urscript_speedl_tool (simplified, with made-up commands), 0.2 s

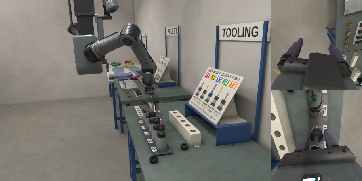R 80 479 1285, 7 97 -25, -96 0 -27, 51. L -358 338 2223, 0 100 0, 97 0 -25, 94. Base. Camera 1446, -1 25 97, 100 5 0

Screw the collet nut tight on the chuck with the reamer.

right: speedl(in_tool([0.002, -0.002, -0.002, -0.01, -0.68, 0.00]), a=5)
right: rq_move(116)
left: speedl(in_tool([0.000, 0.000, 0.000, 0.00, 0.00, 0.00]), a=5)
left: rq_move(0)
set_base([0.000, 0.000, 0.00])
